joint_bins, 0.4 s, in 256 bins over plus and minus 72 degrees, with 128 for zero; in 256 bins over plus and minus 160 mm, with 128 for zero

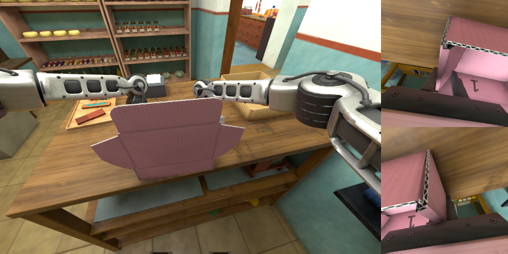R joints 88 8 -109 60 -61 98 40, 427 -63 27, -53 -8 -85, 15 -99 0, 9. L joints 93 31 -109 82 -59 94 54, 395 155 55, -54 -4 -84, 11 -99 -3, 32. Torso joints 329. Base. Head 0 43. Camera 122 0 427, 73 0 -68, 0 -100 0

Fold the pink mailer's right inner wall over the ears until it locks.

128 128 128 127 128 128 127 10 125 121 124 122 123 130 127 0 128 128 128 128 128 128
